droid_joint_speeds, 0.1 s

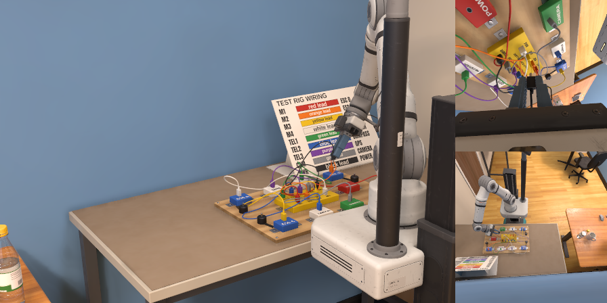R joints 29 26 117 32 68 -121, 437 -88 981, -11 62 -78, -93 21 30, 14. Torso joints 514. Base. Camera -1082 1056 1576, 85 -43 -29, -46 -89 -3

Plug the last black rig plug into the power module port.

[0.25, 0.37, -0.38, -0.14, -0.17, -1.01, 1.00, 0.000, 0.000, 0.000, 0.00]
